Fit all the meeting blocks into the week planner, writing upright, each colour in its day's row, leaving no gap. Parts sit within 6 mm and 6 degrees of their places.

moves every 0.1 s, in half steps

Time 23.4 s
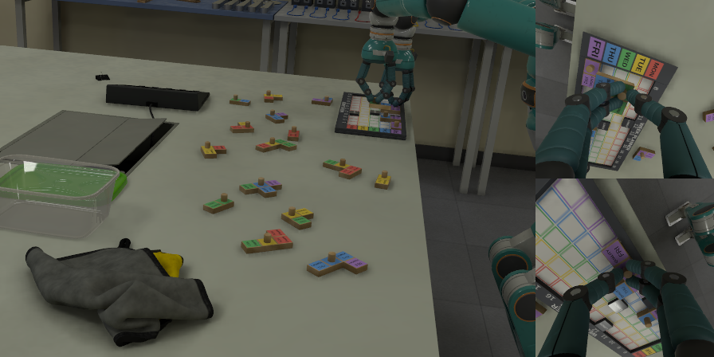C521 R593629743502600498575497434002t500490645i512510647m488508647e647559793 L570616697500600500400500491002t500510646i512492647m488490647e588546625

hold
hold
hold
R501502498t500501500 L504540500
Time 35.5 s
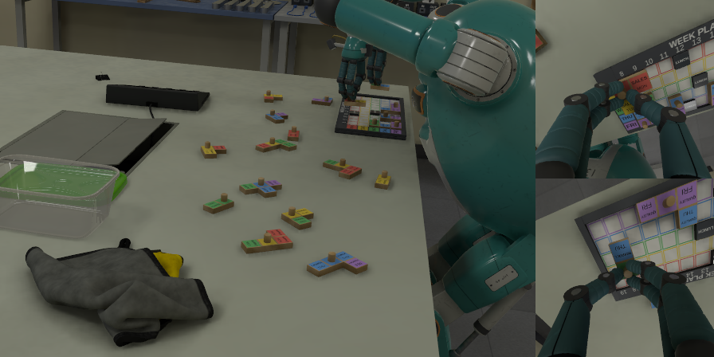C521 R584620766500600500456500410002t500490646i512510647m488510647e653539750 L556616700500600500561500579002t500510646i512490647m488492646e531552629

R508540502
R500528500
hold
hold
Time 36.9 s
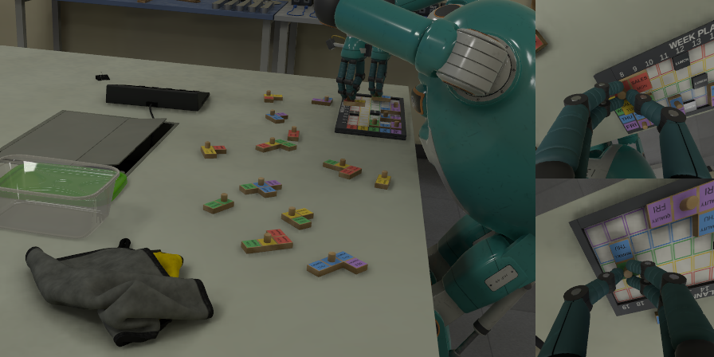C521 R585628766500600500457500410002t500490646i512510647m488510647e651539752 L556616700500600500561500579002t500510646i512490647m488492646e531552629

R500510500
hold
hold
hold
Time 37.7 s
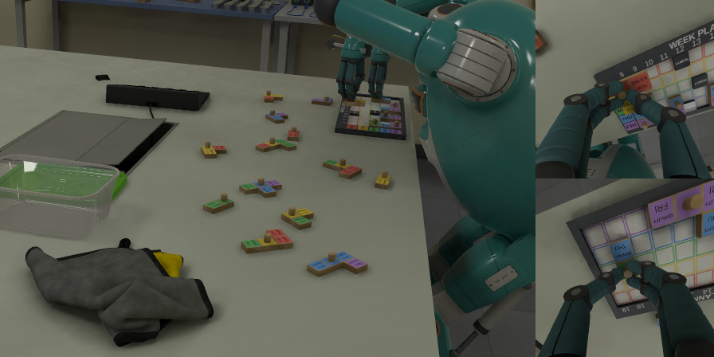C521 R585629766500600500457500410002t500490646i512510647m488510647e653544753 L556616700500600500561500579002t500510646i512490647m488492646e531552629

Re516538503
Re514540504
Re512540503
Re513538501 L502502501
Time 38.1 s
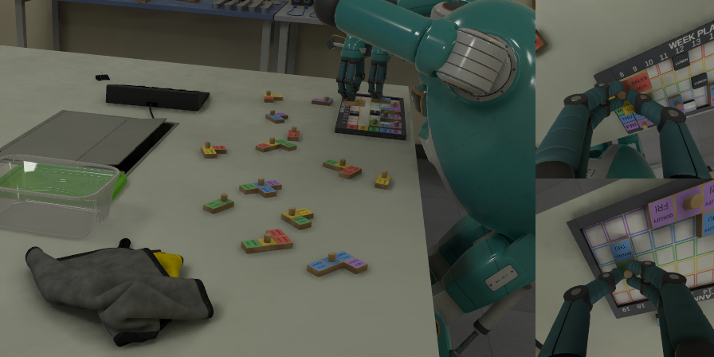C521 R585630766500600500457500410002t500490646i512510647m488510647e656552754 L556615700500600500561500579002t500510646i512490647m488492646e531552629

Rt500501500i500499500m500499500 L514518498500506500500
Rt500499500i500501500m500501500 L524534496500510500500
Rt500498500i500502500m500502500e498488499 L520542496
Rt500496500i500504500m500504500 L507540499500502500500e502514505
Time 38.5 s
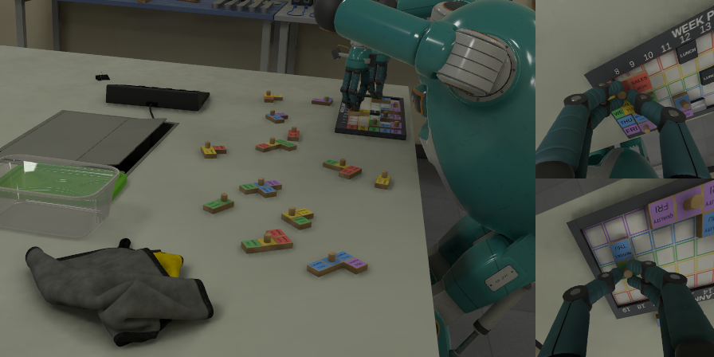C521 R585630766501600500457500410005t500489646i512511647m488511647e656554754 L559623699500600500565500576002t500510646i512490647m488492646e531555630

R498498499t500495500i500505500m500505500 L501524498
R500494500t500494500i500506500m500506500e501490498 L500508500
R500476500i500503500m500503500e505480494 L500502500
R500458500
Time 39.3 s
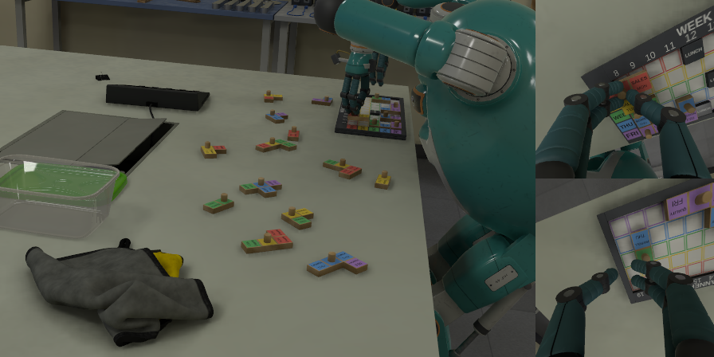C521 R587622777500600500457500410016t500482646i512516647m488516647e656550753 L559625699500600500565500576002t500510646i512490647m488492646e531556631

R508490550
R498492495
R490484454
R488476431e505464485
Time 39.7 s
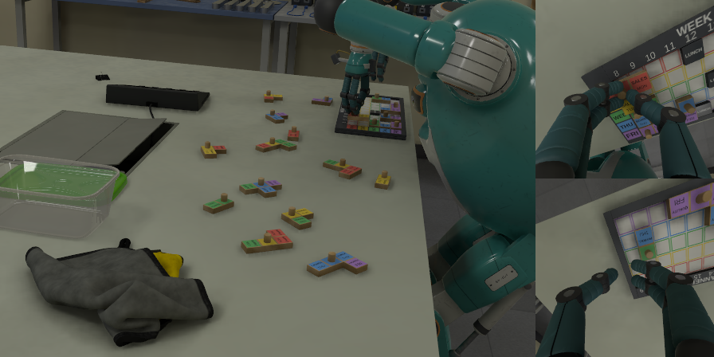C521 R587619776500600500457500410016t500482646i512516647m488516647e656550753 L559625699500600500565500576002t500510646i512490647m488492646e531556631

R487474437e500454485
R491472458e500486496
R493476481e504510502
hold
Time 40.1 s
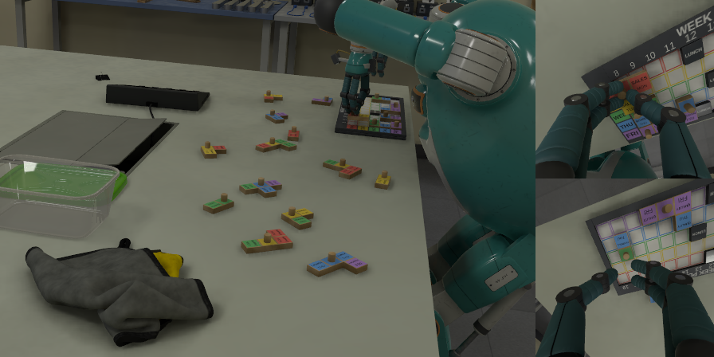C521 R584614766500600501457501410016t500482646i512516647m488516647e657546751 L559625699500600500565500576002t500510646i512490647m488492646e531556631

R500498500
hold
hold
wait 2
L502504501503494503500
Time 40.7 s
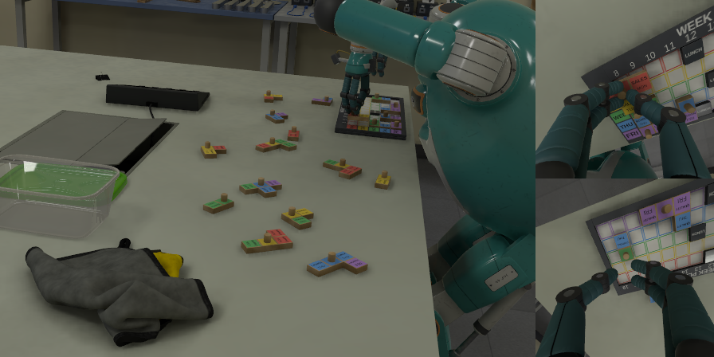C521 R584613766500600500457500410016t500482646i512516647m488516647e657546751 L559625699500600500565500576002t500510646i512490647m488492646e531556631

L503508499505490504500
L500508500
L500506500
L502506501
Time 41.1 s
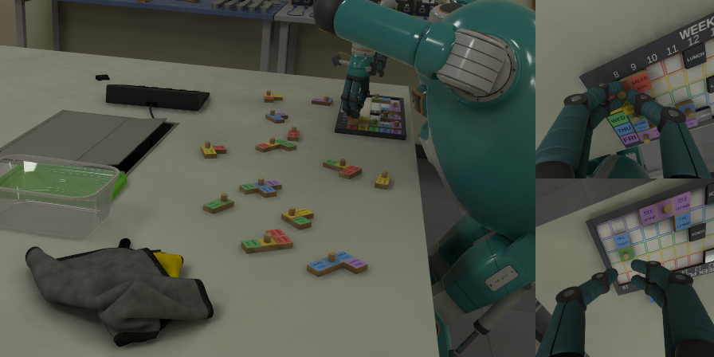C521 R584613766500600500457500410016t500482646i512516647m488516647e657546751 L559627699498600502561500579002t500510646i512490647m488492646e531556630

L502508501
L500510500
L498510499
L498510499
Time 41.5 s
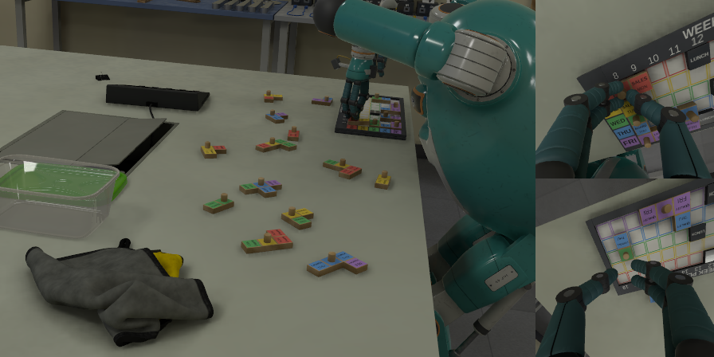C521 R584613766500600500457500410016t500482646i512516647m488516647e657546751 L559629699498600502561500579002t500510646i512490647m488492646e531557631

L500510500
hold
L500502500
hold
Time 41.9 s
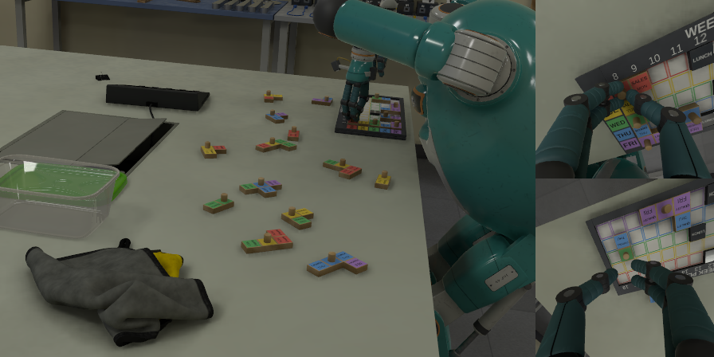C521 R584613766500600500457500410016t500482646i512516647m488516647e657546751 L560630699498600502561500579001t500510646i512490647m488492646e531557631

hold
L498502499t500498499i500502499
L498504499t500500499i500500499m500499500
Lt500505500i500496500m500495501
Lt500507500i500493500m500492501
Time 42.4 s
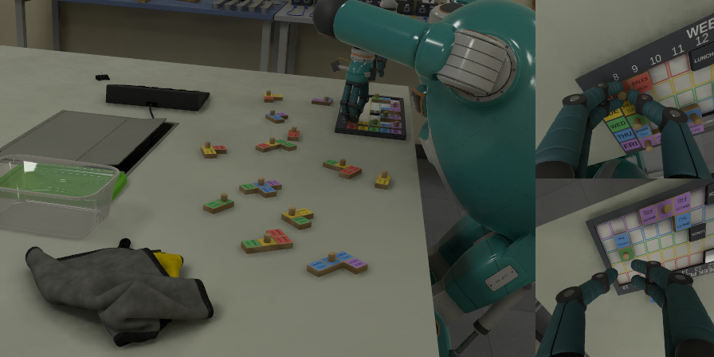C521 R584613766500600500457500410016t500482646i512516647m488516647e657546751 L559630699498600502561500579005t500512646i512489647m488490646e531558631

L500498500m500492500
L500490500t500506500m500493500
L500466500t500502500m500497500
L500444500
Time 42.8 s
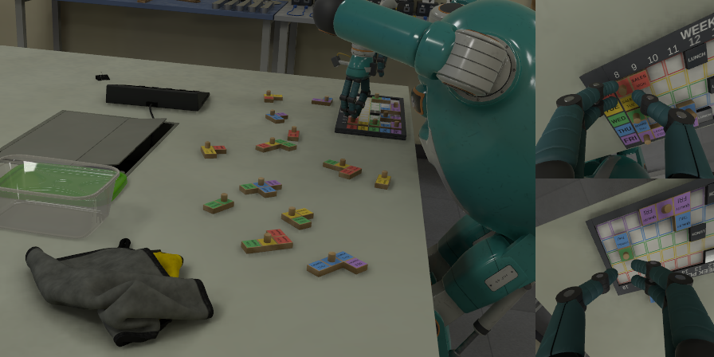C521 R584613766500600500457500410016t500482646i512516647m488516647e657546751 L559625699498600502561500579017t500518646i512484647m488483647e531556630

L500428500498500499500m500501500
L500428500495500496500
L502454501
hold
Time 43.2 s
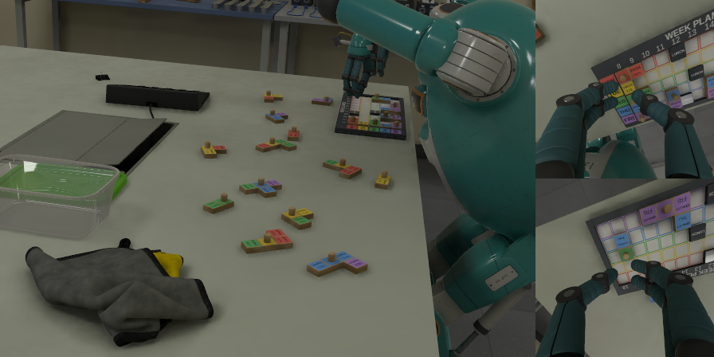C521 R584613766500600500457500410016t500482646i512516647m488516647e657546751 L559613699500600500561500579017t500518646i512484647m488484646e532549630

L500498500
hold
L500500500 B499500500
B491496500
B478490499
B465484499
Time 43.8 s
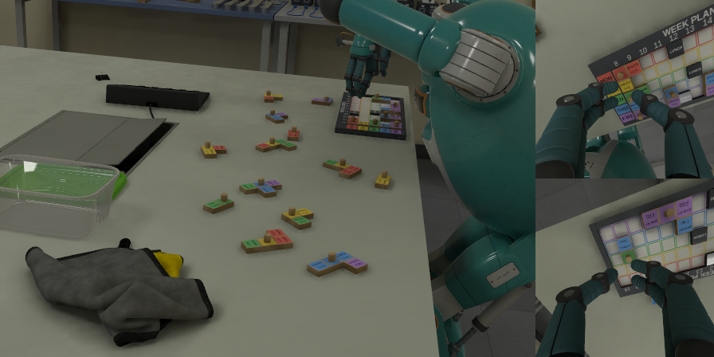C521 R588613767501600500457501410016t500482646i512516647m488516647e661546752 L563613700501600500561499579017t500518646i512484647m488484646e536549631

B457480499
B457480499
B466485499
B480491499
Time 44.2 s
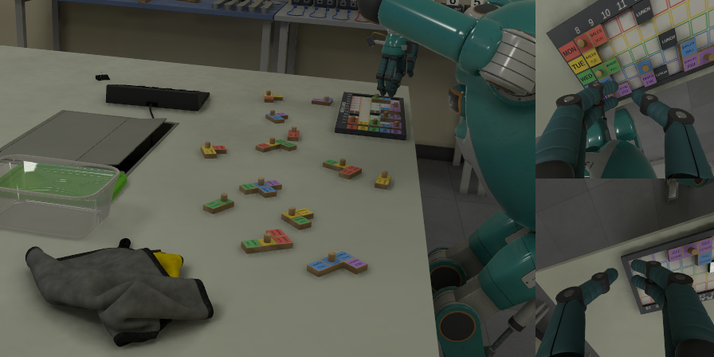C521 R607613772500600500457500410016t500482646i512516647m488516647e680546757 L582613705500600500562500579017t500518646i512484647m488484646e555549636

hold
hold
hold
hold
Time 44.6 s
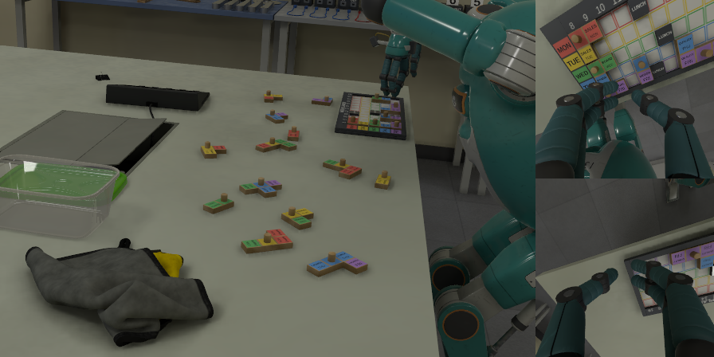C521 R610613772500600500457500410016t500482646i512516647m488516647e682546757 L584613705500600500562500579016t500518646i512484647m488484646e556549636

hold
hold
hold
R483502490500496500500 L488502483500492500500
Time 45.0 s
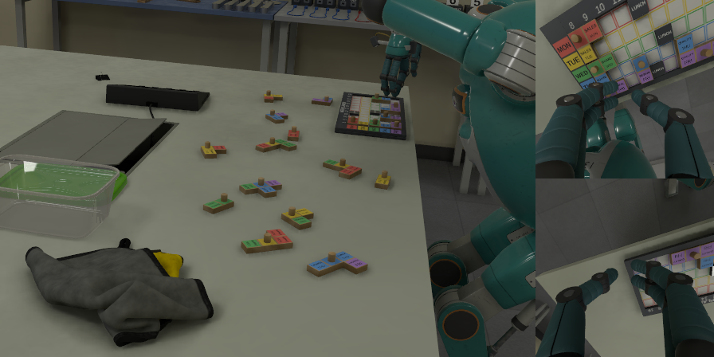C521 R610613772500600500457500410016t500482646i512516647m488516647e682546757 L585613706500600500562500579016t500518646i512484647m488484646e556549636

R460502477500492500500 L473502463500482500500
R430504457500486500500 L449504433500468500500
R404508441500482500500 L432508409500458500500
R393510431500480500500 L423510399500454500500
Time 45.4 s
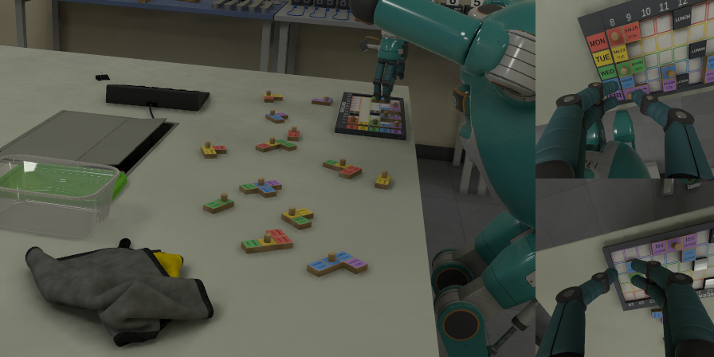C521 R599614766500600500464500407016t500482646i512516647m488516647e669545765 L577614695500600500547500588016t500518646i512484647m488484646e546548623

R395508427500480500500 L424508397500452500500
R398508425500478500500 L424508397498452499500
R402508422499478502500 L424508397498452499500
R402508420499480502500 L424508397500452500500e477492386
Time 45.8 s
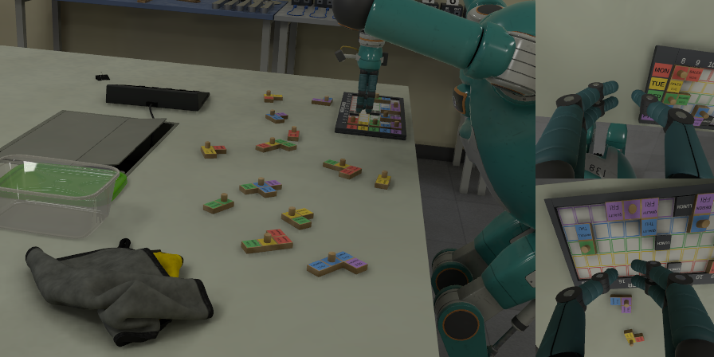C521 R573616747501600500482501402016t500482646i512516647m488516647e642547773 L558616669500600500508500600016t500518646i512484647m488484646e536548598

R404508416499480502500 L424508397500452500500
R408508414500478500500e369512488 L426506398498452499500
R411508411500478500500e370512476 L426508398498452499500
R413506407499480502500e376508463 L426508398500452500500
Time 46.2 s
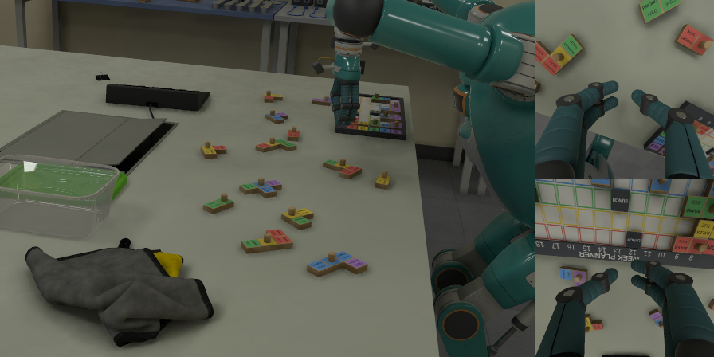C521 R555618731501600500496501400016t500482646i512516647m488516647e612550771 L543617650500600500475500597016t500518646i512484647m488484646e535547573

R416510404499480502500 L426508398500452500500
R419508403499478502500 L424508397497452501500
R422508402499478502500 L423506399497452501500
R425508400500480500500 L425506400500452500500e530500426
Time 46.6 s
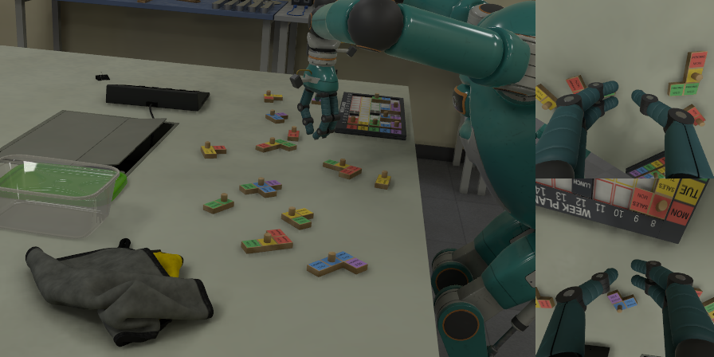C521 R534620707500600500513500401016t500482646i512516647m488516647e587553758 L524619624500600500438500579016t500518646i512484647m488484646e539549552

R427508396500480500500 L426508398500452500500e531500433
R430508393499478502500 L426508398500452500500e528506443
R435508391499478502500 L426508398499454502500e526506453
R438508390499480502500 L425506400499454502500
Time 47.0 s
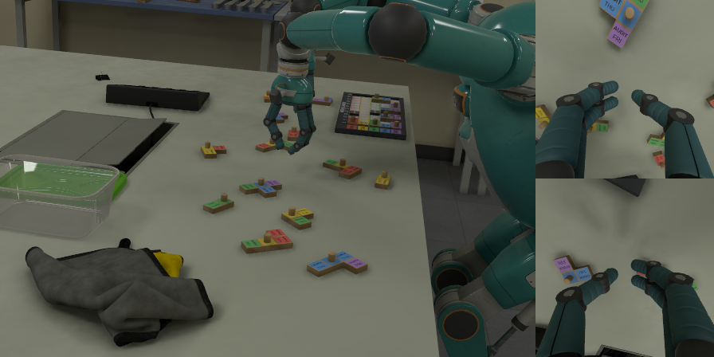C521 R518621684501600501529500404016t500482646i512516647m488516647e568556739 L507621602500600500414500551016t500518646i512484647m488484646e546550538

R441508389499480502500e442512392 L423506399500452500500
R444508386497478501500e450512384 L424508397500452500500
R449508391497480501500e459512382 L426508398497452501500
R463508417499484502500 L426508398497452501500
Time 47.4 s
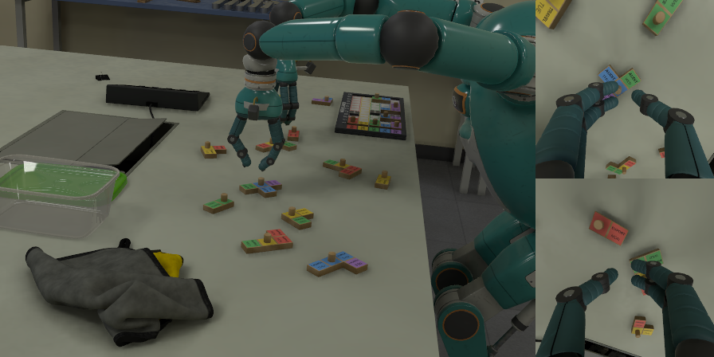C521 R506623659501600500544499410016t500482646i512516647m488516647e557559713 L491623579501600500401501517016t500518646i512484647m488484646e549552533

R476506447501490503500 L428506403499454502500
R489512475 L445506428499464502500
R497520492 L465506456499478502500
R499516502 L483512479499490502500
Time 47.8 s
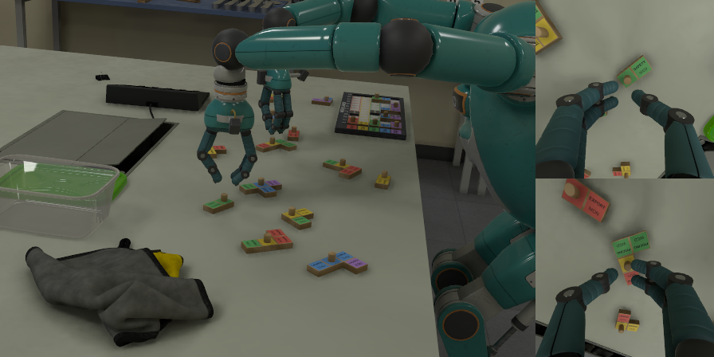C521 R503626652500600501548500412016t500482646i512516647m488516647e555562705 L478624562500600500401500489016t500518646i512484647m488484646e547555534

L495520496
R500500500 L500516500
hold
hold
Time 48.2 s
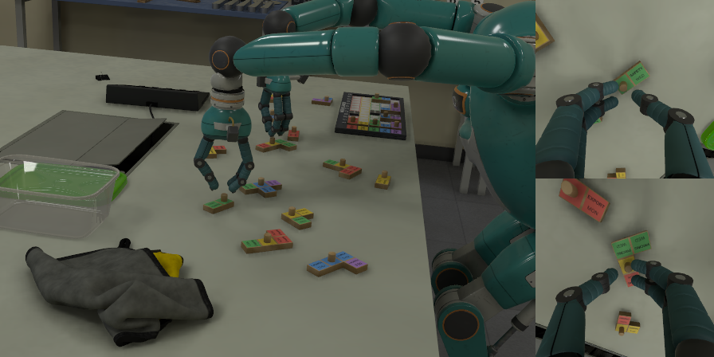C521 R503627652500600500548500412016t500482646i512516647m488516647e555562705 L478627562500600500401500488016t500518646i512484647m488484646e547556535

R499504497 L500504500
R498510495t500506500i500495500m500496500 L499508497t500495500i500504500m500504500
R497518497m500495500 L499516497i500505500m500505500
R498522499t500506500i500495500m500495500 L500522500t500495500i500505500
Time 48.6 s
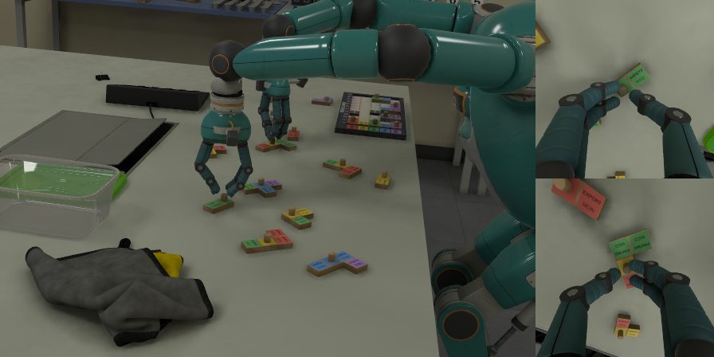C521 R502629651500600500548500412010t500486646i512513647m488513647e555564704 L478629561500600500401500488011t500514646i512486647m488487647e547557535

R500518500t500506500i500494500m500495500 L500520500t500495500i500505500m500505500
R500512500t500506500i500494500m500495500 L500512500t500495500i500505500m500505500
Rt500504500i500494500m500495500 Lt500495500i500505500m500505500
Rt500501499i500494499m500494499 L500502500t500500499i500501500m500505500
Rt500504498i500498499m500498499 Lt500497499i500502499m500502499
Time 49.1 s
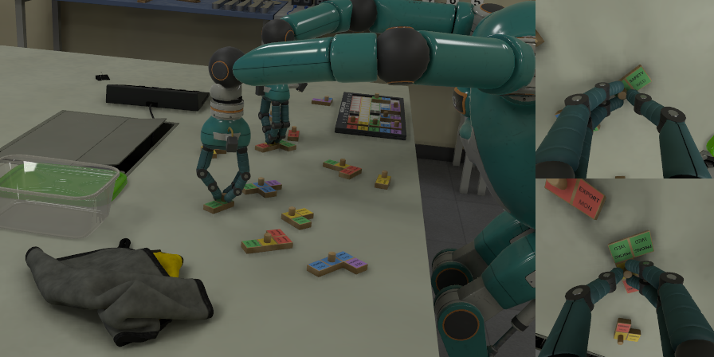C521 R502631651500600500548500412001t500490647i512509648m488509647e554565704 L478632561500600500401500488002t500510646i512491647m488491647e546558535

Ri500498498 Lm500501499
Lm500500499
R500498500 L500496500t500497499
R500480500 L500474500
R503460503 L501452503500502500500
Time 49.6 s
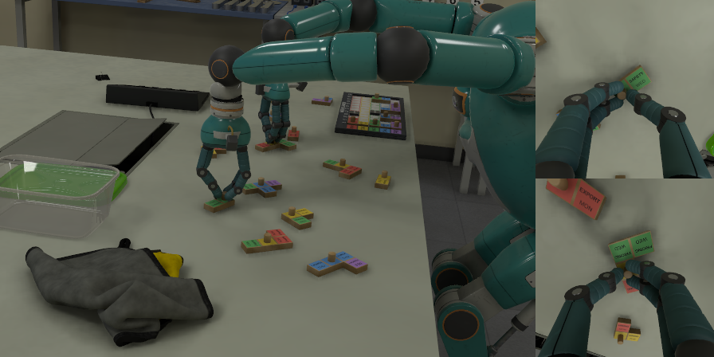C521 R502630651500600500548500412001t500491646i512509647m488509647e554564704 L478630561500600500401500488002t500510646i512490647m488491647e547558535

R512460517498504499500 L511458518500510500500
R524472533498510499500e511474549 L526476540500522500500e505480498
R546478563500518500500e521470584 L545484574500540500500e505478498
R565478589500524500500e534474613 L564484600501556498500
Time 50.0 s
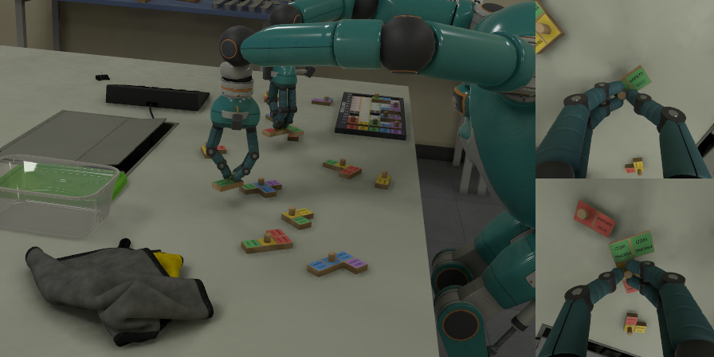C521 R508623659500600500541500409001t500491646i512509647m488509647e557559715 L483623570500600500400500506002t500510646i512490647m488491647e548553534

R572482601500528500500e547476618 L572484612501564498500
R575486600501530498500 L573486615500564500500
R575488600501530498500 L573488615500564500500
R575490600501528498500 L572492612499564497500
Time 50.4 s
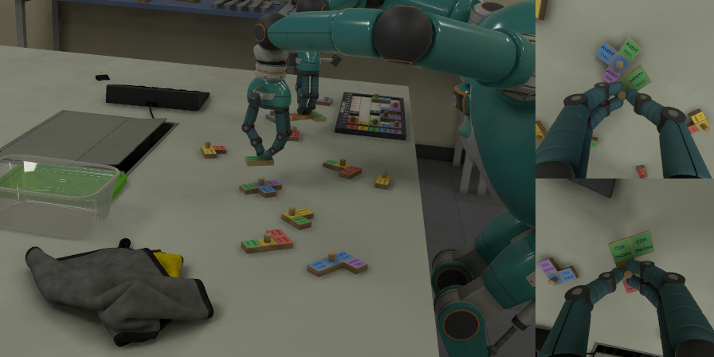C521 R524620681499600500520500402001t500491646i512509647m488509647e569554740 L499620595499600500415500552002t500510646i512490647m488491647e546550537

R573490600501528498500e580480589 L572490612501564498500
R573492600501528498500 L571488614501564498500
R574492598501528498500 L572490612500564500500e471490568
R573496600501528498500 L571492614500564500500e471490577
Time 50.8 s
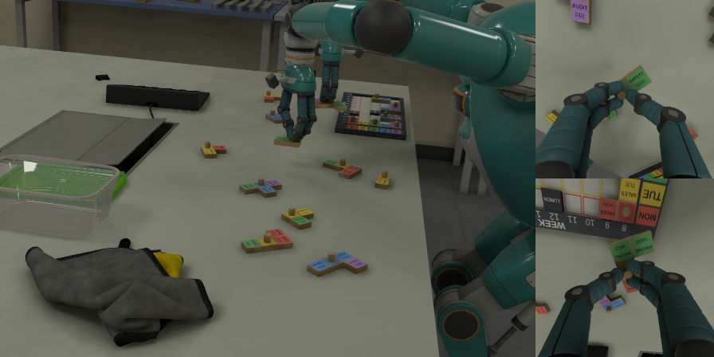C521 R541618703500600500499500400001t500491646i512509647m488509647e589551759 L515618620500600499450500586002t500510646i512490647m488491647e540549550

R573498600501528498500 L571492614501564498500e473494582
R573498600500528500500 L573492615501564498500e476494595
R574500598500528500500 L572494612501562498500
R574500598501528498500 L572494612501564498500
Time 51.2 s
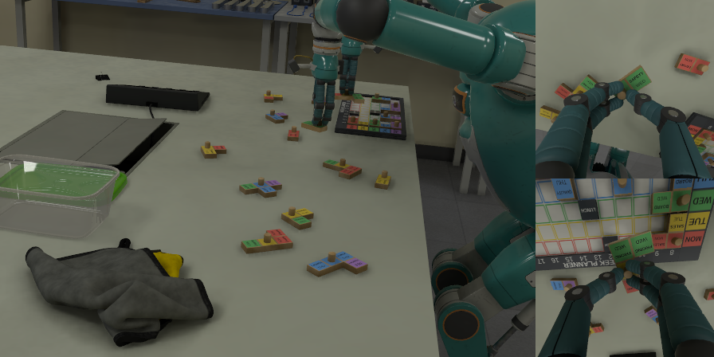C521 R557617724499600500477499403001t500491646i512509647m488509647e615549771 L532616645500600499496501600002t500510646i512490647m488491647e535548571

R574504598501528498500 L572494612500564500500
R569508593501528498500 L571494614502564501500
R554512573501522498500 L573496615503564499500
R534516546500514500500 L574498613501564498500e525502617
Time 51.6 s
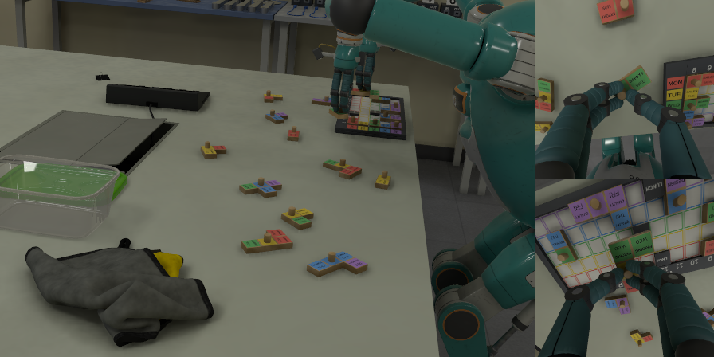C521 R571619742500600500460500408001t500491646i512509647m488509647e639547773 L546615667500600500539500592002t500510646i512490647m488491647e535550596

R514526522 L570500611500562500500
R504532506 L567500608500560500500
R500522500 L554504584502548501500
L535506553502530501500
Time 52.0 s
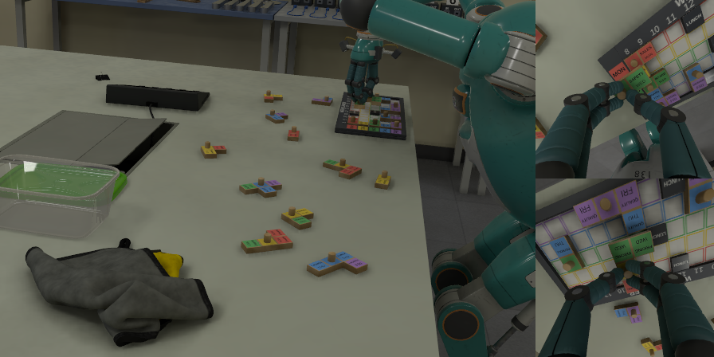C521 R574625747500600500456500410001t500491646i512509647m488509647e641548773 L562615692500600499578501563002t500510646i512490647m488491647e544551620

L516504523503514499500
L504502506
hold
hold
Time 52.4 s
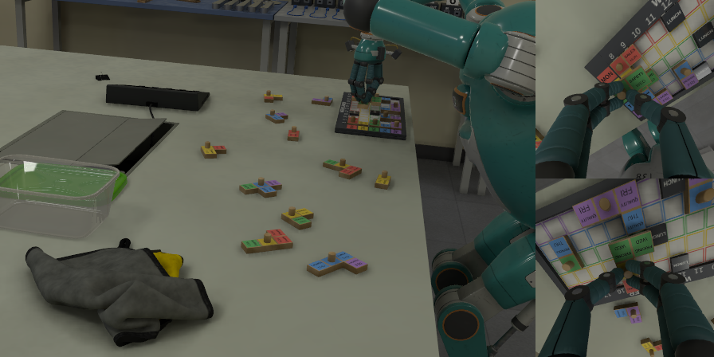C521 R574625747500600500456500410001t500491646i512509647m488509647e641548773 L564616696500600500582500558002t500510646i512490647m488491647e545552623

hold
R500500500
L498500499
hold
L498500499
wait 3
R500502500
R499506502499498502500
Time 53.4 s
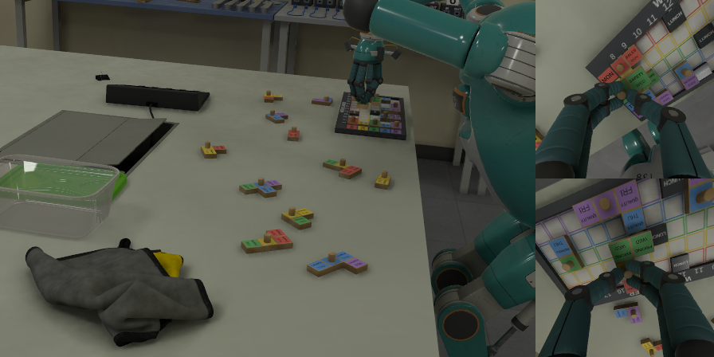C521 R574625747500600500456500410001t500491646i512509647m488509647e641548773 L564616695500600500581500558002t500510646i512490647m488491647e545552623

R501508503
R502508501499500502500
R500508500
R500508500
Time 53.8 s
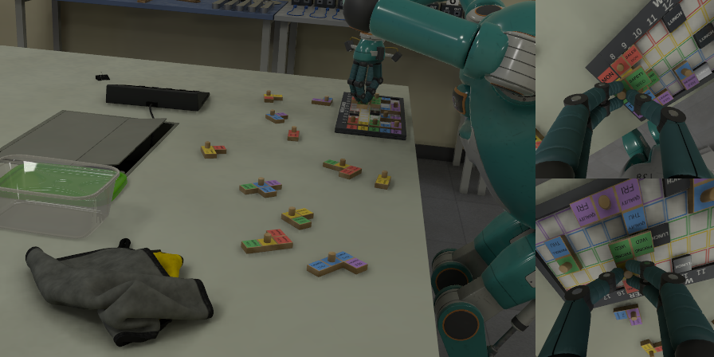C521 R574626747499600499457499410001t500491646i512509647m488509647e642548773 L564616695500600500581500558002t500510646i512490647m488491647e545552623

R500508500
R500510500
R500510500
R500510500
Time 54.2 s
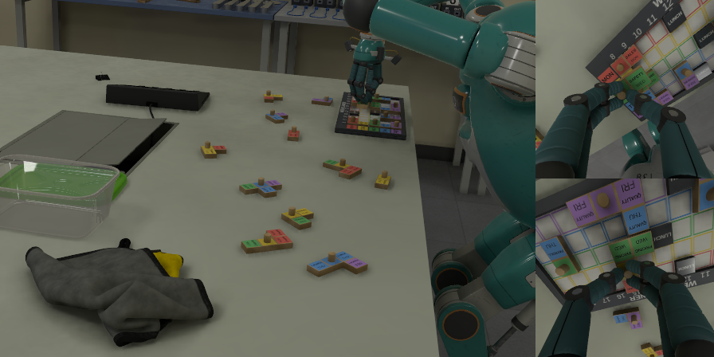C521 R574628747499600499457499410001t500491646i512509647m488509647e641548773 L564616695500600500581500558002t500510646i512490647m488491647e545552623

R501508498
hold
hold
hold
Rt500503498i500498499m500499499
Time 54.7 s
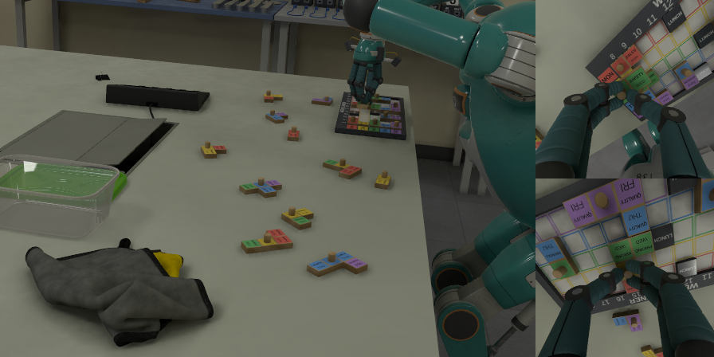C521 R574630747499600499457499410001t500491646i512509647m488509647e641548773 L564616695500600500581500558002t500510646i512490647m488491647e545552623

R498500499t500498499i500502499m500502499
Rt500494500i500505500m500505500
Rt500492500i500506500m500506500
Ri500506500m500506500
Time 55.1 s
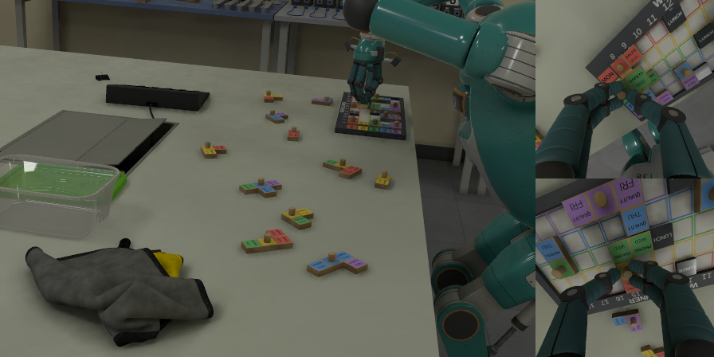C521 R574630746499600499457499410010t500486646i512513647m488513647e640548773 L564616695500600500581500558002t500510646i512490647m488491647e545552623

Rm500503500
Ri500502500
hold
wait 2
L506500507
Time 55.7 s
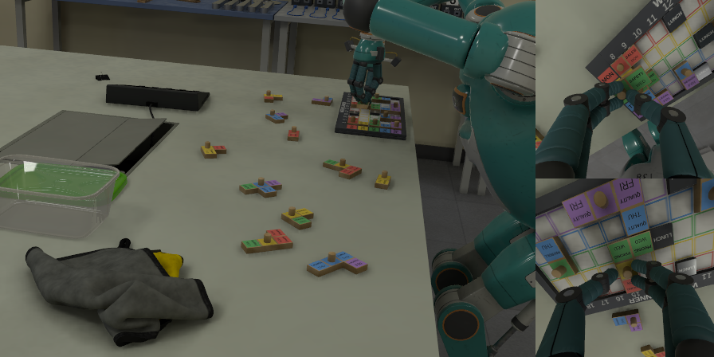C521 R574630746499600499457499410016t500483646i512516647m488516647e640548773 L564616696500600500581500558002t500510646i512490647m488491647e545552623

R500498500 L512498521
R500484500 L517500530499498502500
R500462500 L521504532499496502500
R488454517500520500500 L521506532500496500500
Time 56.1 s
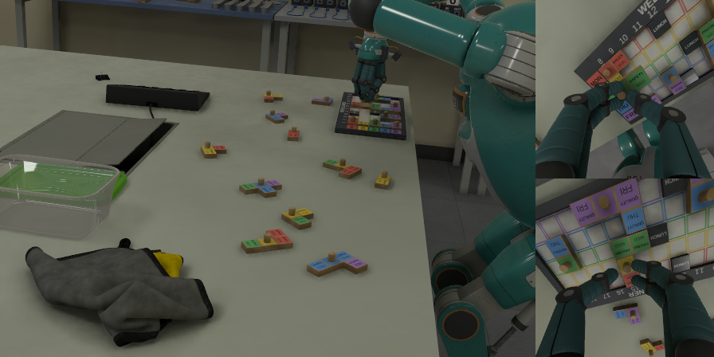C521 R574624747498600499455499411016t500483646i512516647m488516647e642548773 L568616702500600500580500560002t500510646i512490647m488491647e549552628

R466460546501556498500 L520506533
R450470565499580497500 L528512548500496500500
R444474569501588498500 L545522575502492501500
R457480555501568498500 L544532571502492501500
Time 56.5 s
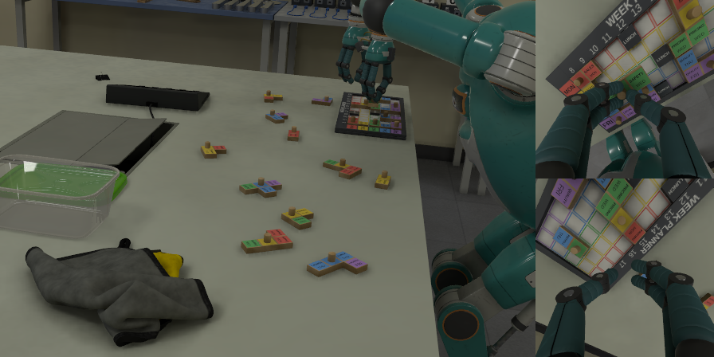C521 R563617760500600500414499450016t500483646i512516647m488516647e637548773 L576620714500600500578500563002t500510646i512490647m488491647e558555639

R481490527501532498500 L523538537
L503530508
R499500497502500501500 L499514497
hold
